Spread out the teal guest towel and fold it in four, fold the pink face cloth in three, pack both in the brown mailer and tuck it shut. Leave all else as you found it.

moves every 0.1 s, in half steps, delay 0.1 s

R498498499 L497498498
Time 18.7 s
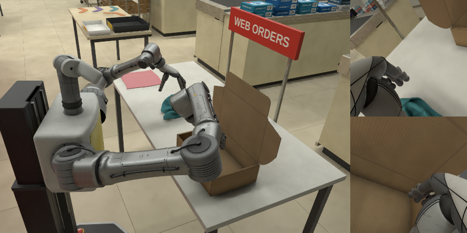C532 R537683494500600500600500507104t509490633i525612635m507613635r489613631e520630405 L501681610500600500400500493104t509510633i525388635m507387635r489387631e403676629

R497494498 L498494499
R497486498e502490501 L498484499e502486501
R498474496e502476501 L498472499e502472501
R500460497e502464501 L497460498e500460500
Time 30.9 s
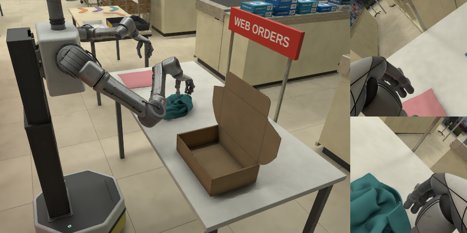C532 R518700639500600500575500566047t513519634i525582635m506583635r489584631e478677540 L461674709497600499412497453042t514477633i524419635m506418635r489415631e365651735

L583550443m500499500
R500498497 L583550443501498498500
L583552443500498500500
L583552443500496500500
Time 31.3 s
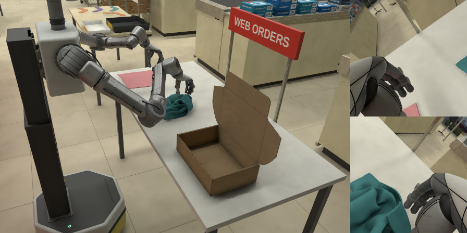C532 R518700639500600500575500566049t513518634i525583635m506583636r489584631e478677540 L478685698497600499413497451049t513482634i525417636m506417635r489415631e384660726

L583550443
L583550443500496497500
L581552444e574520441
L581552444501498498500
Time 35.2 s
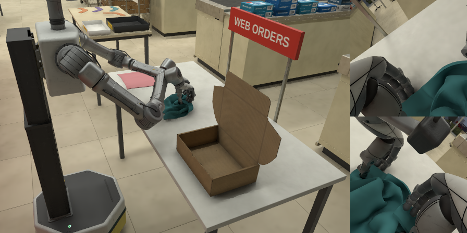C532 R521714641500600500576500565035t514525634i525577635m506575635r489576631e474681542 L519722677498600498415497447041t514480634i525420636m506424635r489424631e414672696

Rt501503500i500496500m500496500r500495500 Lt501496500i500506500m500504500r500505500
Rt501503500i500496500m500496500r500495500 L496506499t501495500i500506500m500505500r500505500
Rt501503500i500496500m500496500r500495500 Li500506499m500505500r500505500
Rt501503500i500496500m500496500r500495500 Lt501495500i500507499m500505500r500505500
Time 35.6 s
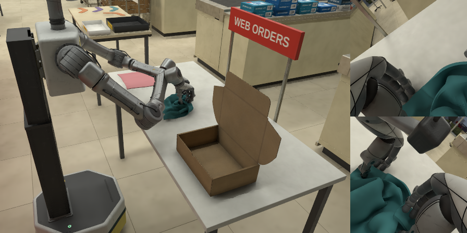C532 R521714641500600500576500565027t515528634i525572635m506570635r489569631e474681542 L519722677497600498415497447034t514477634i525424636m506430635r489431631e414672696

Rt501504500i500496500m500496500r500495500 Lt501495500i500506500m500505500r500505500
Ri500496500m500496500r500495500 Lt501495500m500505500r500505500
Rt501504500i500496500m500496500r500495500 Lt501494500i500504500m500505500r500505500
Ri500496500m500495500r500495500 Lt501493500i500506500m500505500r500505500
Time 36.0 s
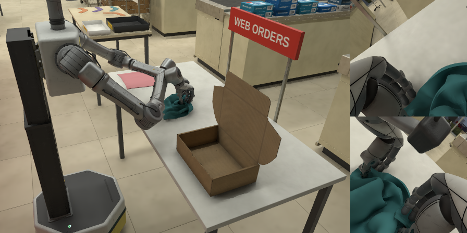C532 R521714641500600500576500565018t516532634i525568635m506565635r489563631e474681542 L518722677497600498415496447026t514476634i525430636m506436635r489437631e414672696

Rt501504500i500495500m500495500r500495500 Lt501496500i500506500m500505500r500505500
Ri500495500m500495500r500495500 Lt500498500i500505500m500505500r500505500
Rt501504500i500495500m500495500r500495500 L498506499i500506500m500505500r500505500
Rt501503500i500495500m500495500r500494500 Li500506500m500505500r500505500
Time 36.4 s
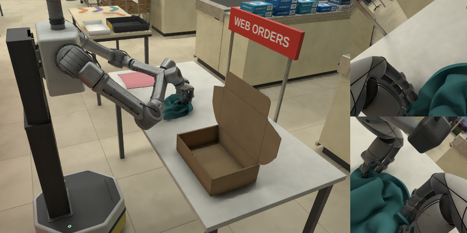C532 R521714641500600500576500565008t516536634i525562636m506559635r489557632e474681542 L518722677497600498415496447019t514475635i525437636m506442636r489443632e415672696

Rt501504501i500495500m500495500r500495500 Li500506500m500506500r500506500
Ri500494500m500495500 Li500507499m500506499
Rt501505500i500494500m500494500 Li500507499
Rt501507500i500493499 Li500506499
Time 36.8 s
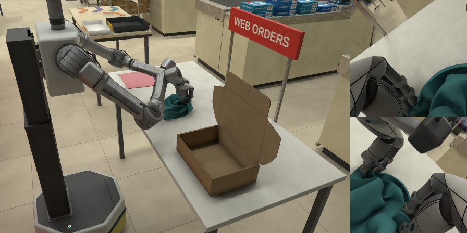C532 R521714641500600500576500565002t516538635i525557636m506555637r489552632e474681542 L518722677497600498415496447012t514475635i526445636m506448635r489449632e415672696

Rt501505499i499496499m500497498 Lt502486498i498504498m500502499
Rt502514496i498492497m500494497 Lt502478495i497507497m500505498
Rt503522492i497488495m499491495 Lt503472493i497509496m499506497
Rt503528490i497486494m499489495 Lt502476493
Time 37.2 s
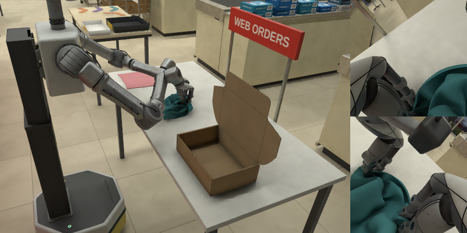C532 R521714641500600500576500565001t516537636i525553635m507556637r489552632e474681542 L518722677497600498415496448004t515469634i524448635m507449635r489449632e415672696

Rt503528490 Lt502477493i498510496
Rt503528490 Lt502477493m500506497
Rt503528490i495490496 Lt502477493
Rt503527490 Lt502477493i497510496
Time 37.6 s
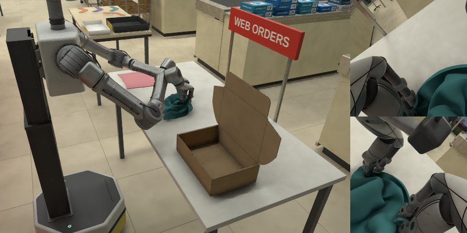C532 R521714641500600500576500565000t516538636i528553635m507556638r489552632e474681542 L518722677497600498415496448003t515468634i525449635m506449635r489449632e415672696

Rt503527490 Lt502477493
Rt503527490 Lt502477493i497511495
Rt503527490 Lt503476493
Rt503527490i495489495 Lt503476493
Rt503527490 Lt502477493
Rt503527490 Lt502477493
Rt503527490 Lt502477493
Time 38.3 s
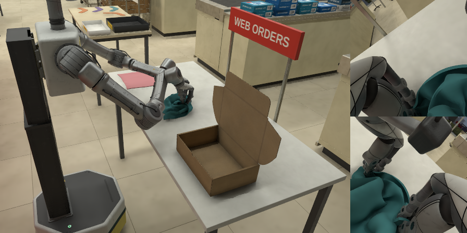C532 R521714641500600500576500565000t516538636i527553635m507556638r489552632e474681542 L518722677497600498415496448003t516468635i524448635m506449635r489449632e414672696

Rt503527490 Lt503477492
Rt503527490 Lt503477492
Rt503527490 Lt502477493
Rt503527490 Lt502477493
Rt503527490 Lt502477493
Rt503527490 Lt503477493
Rt503527490 Lt503477493
Rt503527490 Lt503477493
Rt503527490 Lt503477493
Rt503527490 Lt503477493
Rt503527490 Lt503477493
Rt503527490 Lt503477493
R500498500t503527490 L497504500t503477493
R500488500t503527490 L497494500t503477493
R500474500t503527490 L497482500t502477493
R502454497500496500500t503527490 L498456503501502498500t502477493
